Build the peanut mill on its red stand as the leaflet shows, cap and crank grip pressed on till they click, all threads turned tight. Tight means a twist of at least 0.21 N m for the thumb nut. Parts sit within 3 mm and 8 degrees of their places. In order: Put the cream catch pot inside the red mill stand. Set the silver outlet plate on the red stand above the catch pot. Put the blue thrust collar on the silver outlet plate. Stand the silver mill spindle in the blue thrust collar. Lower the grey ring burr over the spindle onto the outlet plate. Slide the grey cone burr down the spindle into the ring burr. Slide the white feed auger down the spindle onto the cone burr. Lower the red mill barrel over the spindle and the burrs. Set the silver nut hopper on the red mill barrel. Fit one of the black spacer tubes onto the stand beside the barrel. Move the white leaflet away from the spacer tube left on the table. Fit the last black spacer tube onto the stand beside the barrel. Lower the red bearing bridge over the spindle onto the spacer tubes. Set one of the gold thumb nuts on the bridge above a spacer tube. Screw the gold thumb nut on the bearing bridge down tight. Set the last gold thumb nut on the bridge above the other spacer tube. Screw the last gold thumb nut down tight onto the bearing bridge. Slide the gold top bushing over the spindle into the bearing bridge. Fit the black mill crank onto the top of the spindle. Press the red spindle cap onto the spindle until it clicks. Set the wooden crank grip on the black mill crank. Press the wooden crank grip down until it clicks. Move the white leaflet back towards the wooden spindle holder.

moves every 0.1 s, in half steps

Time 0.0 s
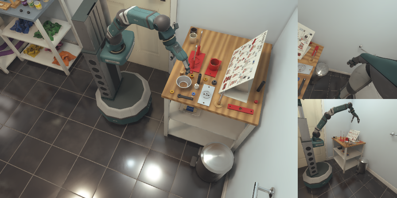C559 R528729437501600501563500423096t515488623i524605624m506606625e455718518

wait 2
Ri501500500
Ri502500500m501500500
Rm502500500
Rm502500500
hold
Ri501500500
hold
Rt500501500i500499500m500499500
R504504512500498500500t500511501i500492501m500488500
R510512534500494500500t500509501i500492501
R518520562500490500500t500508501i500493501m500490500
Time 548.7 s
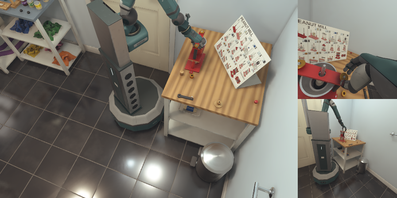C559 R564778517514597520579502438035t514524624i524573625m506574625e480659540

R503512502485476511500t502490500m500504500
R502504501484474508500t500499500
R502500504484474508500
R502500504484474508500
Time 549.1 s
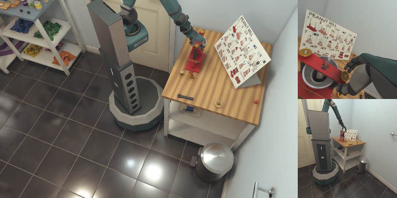C559 R564780517504599511588501453048t516515624i524578625m506578625e482659540

R502500504484472508500
R503498507484474506500
R507498522489478502500
R507498535494484498500
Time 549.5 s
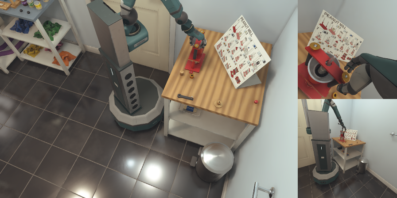C559 R565779519499600500595501470047t516516625i524578625m506578625e482659541

R491500533
R476500520
R477498501501502498500
R489500485500506500500
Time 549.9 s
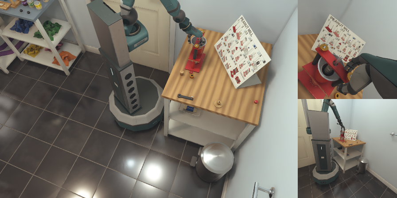C559 R562779523500600500596500473048t516516625i524578625m507580626e479658542

R491502479502506501500
R488500479502506501500m499495500
R487500481500506500500m499493500
R490500483i500499500m498491499
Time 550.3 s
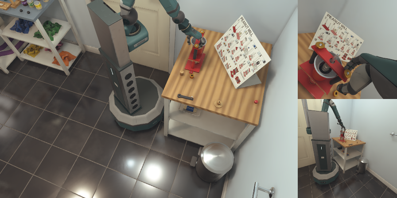C559 R561779519500600500595500469051t516516625i524579625m507584626e479658542

R491502479500506500500m498490498
R489500475502508501500i499497500m499489498
R481500474502508501500i498495500m500491498
R480500476499506502500i498492500
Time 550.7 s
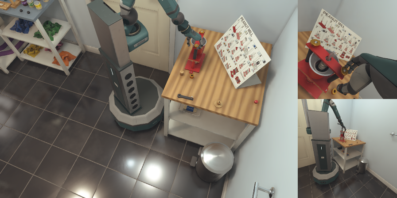C559 R559779516500600500594500466048t516516625i525584626m506573625e478658541

R501502481i498490499m500502500
R526502487500500500500i498489499m501505501
R536502508500496500500i499492499m501505501
R526502528499490502500t500505500i500494500m500498501
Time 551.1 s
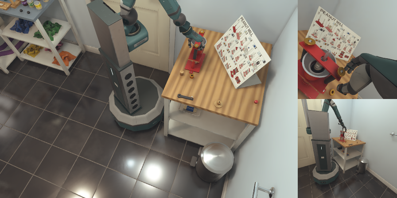C559 R563780514500600500594500466044t516516625i523573625m506576625e481659540

R512500528492480504500i501498500
R506500516485474507500t500505499m500498499
R503500507483472507500t500513497i500495499m500494498
R501502506482470504500t499501500i500501500m500499500
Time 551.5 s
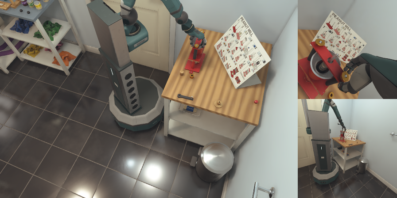C559 R564780517496600492598502482033t516523624i523570625m506572624e482659541

R501500506479470502500m500500501
R498500506479470502500i501504501
R499500504478470499500
R498502506478472499500i500501500
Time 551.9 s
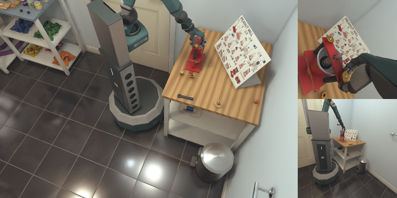C559 R564780518499597476600502503036t515522624i524573625m506572625e482659541

R499502504486482500500
hold
hold
R499502502500500500500t500506500i501501500m500495500
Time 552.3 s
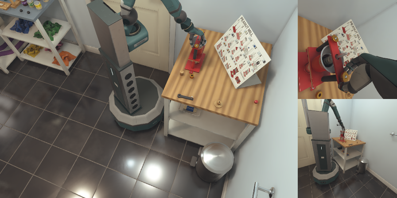C559 R564780518502595470599502511036t515521625i523573625m506572625e482659542

hold
Rm500495500
Rt500505500m500495500
Rt500501500m500499500
Rt502515496i499493499m500493497
Rt503530488i499485497m499486493
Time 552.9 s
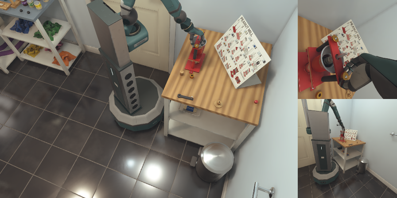C559 R564780518502595470599501511027t515528624i523573625m506566625e482659542

Rt505539482i498480495m499481491
R500502500502502501500
R501500498509512501500i498478494m500481492
R502500497518522503500
